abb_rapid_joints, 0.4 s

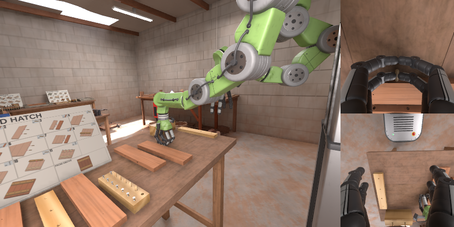R joints -28 -62 92 86 111 158 49, 308 -80 206, 0 0 -100, 0 100 0, 126, tips 18 -74 147, 18 74 147, -18 74 147, -18 -74 147. L joints -13 18 31 37 148 104 160, 572 81 7, 0 0 -100, -100 1 0, 0, tips 18 8 130, 18 -6 130, -18 -9 132, -18 9 131. Torso joints 794. Base. Camera -6 672 364, 65 -73 -21, -75 -65 -6
T_ROB_R: MoveAbsJ [-27.6,-62.5,92.4,86.5,111.3,157.9,48.9], vmax, fine, tool0;
T_ROB_R: g_MoveTo 126.1;
T_ROB_R: Set_thumb [18.4,-73.8,146.7];
T_ROB_R: Set_index [18.4,73.7,146.7];
T_ROB_R: Set_middle [-18.4,73.7,146.7];
T_ROB_R: Set_ring [-18.4,-73.6,146.7];
T_ROB_L: MoveAbsJ [-13.3,17.7,31.4,37.0,147.5,103.7,160.3], vmax, fine, tool0;
T_ROB_L: g_MoveTo 0.0;
T_ROB_L: Set_thumb [18.4,7.6,130.1];
T_ROB_L: Set_index [18.4,-5.7,129.7];
T_ROB_L: Set_middle [-18.4,-9.1,131.6];
T_ROB_L: Set_ring [-18.4,9.2,131.5];
Set_torso [793.9];
Set_base [0.0,0.0,0.0];

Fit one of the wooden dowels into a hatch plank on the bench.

T_ROB_L: MoveAbsJ [-13.3,17.2,32.2,37.4,147.0,104.7,159.8], vmax, fine, tool0;
T_ROB_L: g_MoveTo 16.1;
T_ROB_L: Set_thumb [18.4,16.6,130.7];
T_ROB_L: Set_index [18.4,-16.7,130.4];
T_ROB_L: Set_middle [-18.4,-16.4,130.8];
T_ROB_L: Set_ring [-18.4,17.1,130.8];
Set_base [0.1,0.0,0.0];
